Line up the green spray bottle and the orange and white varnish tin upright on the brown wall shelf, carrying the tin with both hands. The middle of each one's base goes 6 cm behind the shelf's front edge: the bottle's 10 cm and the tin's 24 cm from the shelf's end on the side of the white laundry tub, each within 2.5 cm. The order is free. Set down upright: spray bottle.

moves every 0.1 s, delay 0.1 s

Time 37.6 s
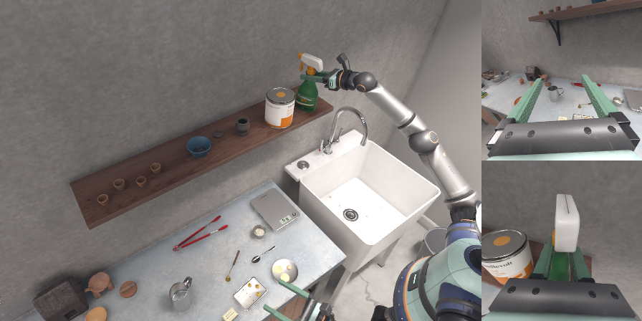C547 R559669526427526563565500576027e654691456 L524749350417509555555500583080e598765253

hold
hold
R500502500500500500531
R506500495
R515499488
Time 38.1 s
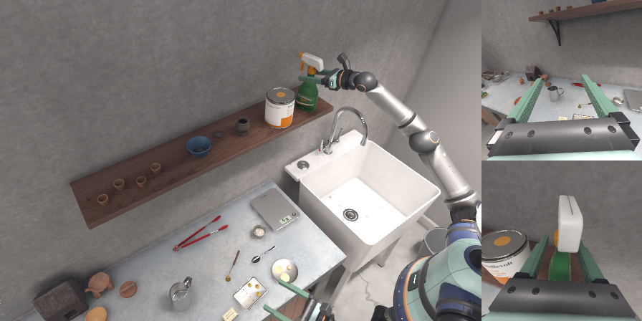C547 R559669526427526563565500576058e655691457 L524749350417508555555500583080e598765253

R523499482
R528500478501500500500
R531501474
R532501471e540497509
R531500472
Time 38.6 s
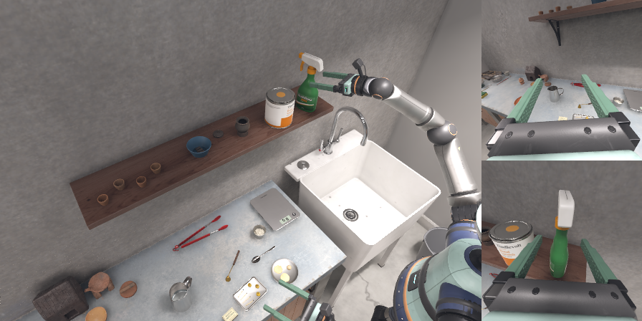C547 R571669516427525563565500576080e676690466 L524749350417508555555500583080e598765253

R527500475
R521501481
R516501485
R509500491
R503500497500501500500
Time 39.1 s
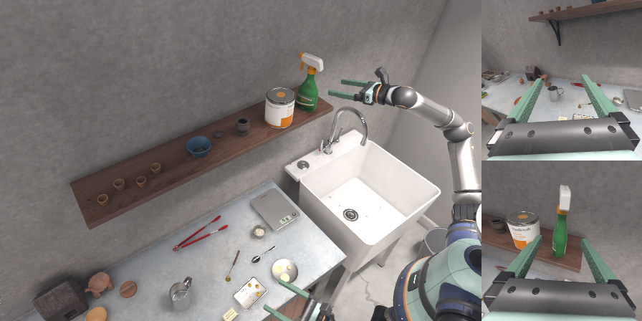C547 R585669504426525563565500576080e690691469 L524749350417508555555500583080e598765253

R500500500
hold
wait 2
R499500500
R499500501
R499500501
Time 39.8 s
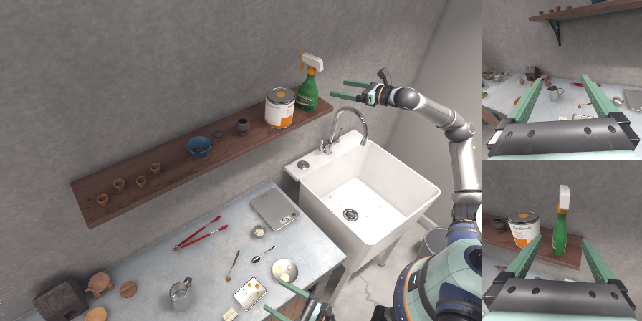C547 R586669503427525563565500576080e690691469 L524749350417508555555500583080e598765253

hold
hold
hold
hold
hold
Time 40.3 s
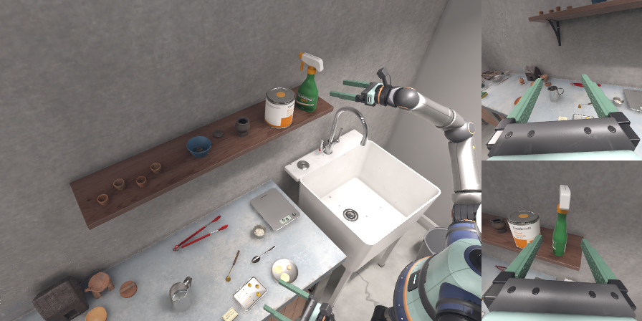C547 R586669503427526563565500576080e690691469 L524749350417508555555500583080e598765253

hold
hold
hold
hold
hold
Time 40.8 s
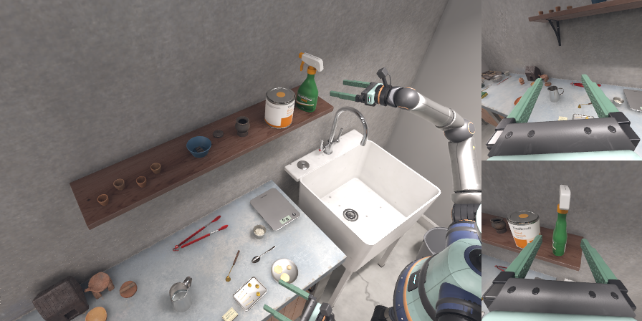C547 R586669503427526563565500576080e690691469 L524749350417508555555500583080e598765253

done
